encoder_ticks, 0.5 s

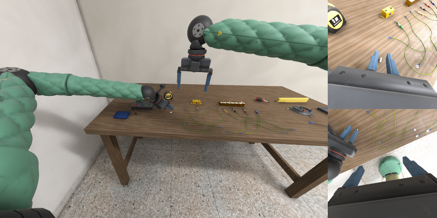R joints 111 27 -85 107 -68 97 -97, 641 33 1045, 0 0 -100, 0 -100 0, 110. L joints 110 57 -114 123 65 -34 39, 760 154 851, 57 -51 -65, -67 -74 -1, 22. Torso joints 446. Camera 148 27 1227, 81 23 -53, 27 -96 0
3316,2354,1076,3270,1277,3157,942,110,3298,2698,751,3448,2789,1658,2489,22,446

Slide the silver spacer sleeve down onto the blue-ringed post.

3316,2354,1076,3270,1277,3157,942,110,3290,2699,752,3447,2781,1665,2491,22,446
